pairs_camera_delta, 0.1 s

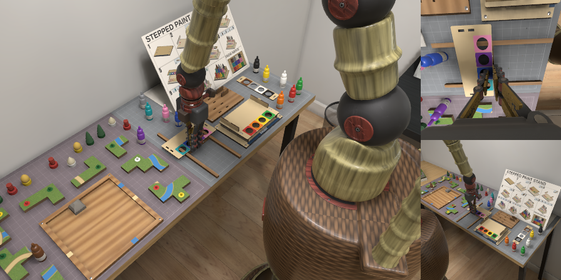R -56 10 1233, -1 69 72, 74 49 -46, 10. Base. Camera 1722, 0 -69 -72

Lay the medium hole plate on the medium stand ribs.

position x=+1 y=-4 z=-3 grip=-10 | base forward=+0 left=+0 turn_left=+0.0
